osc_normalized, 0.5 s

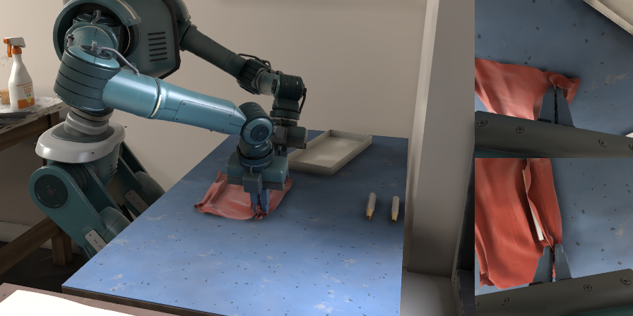R 400 -290 17, 6 37 -93, 99 -17 0, 6. L 418 -118 17, -6 -35 -93, 99 -15 -1, 2. Base. Camera 502 -1341 475, -13 94 -32, 99 15 1

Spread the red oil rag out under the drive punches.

[-0.008, 0.000, 0.027, 0.000, 0.000, 0.000, 0.71, 0.000, 0.000, 0.000, 0.000, 0.000, 0.000, 1.00, 0.000, 0.000, 0.000]
